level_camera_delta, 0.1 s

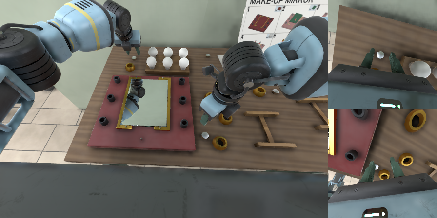R 154 369 195, 0 100 1, 82 -1 58, 43. L -157 382 581, 2 91 42, 100 0 -5, 43. Base. Camera 1226, 0 85 52, 100 0 0

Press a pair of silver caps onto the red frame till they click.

R496505483500476500500 L500501500 B500500500
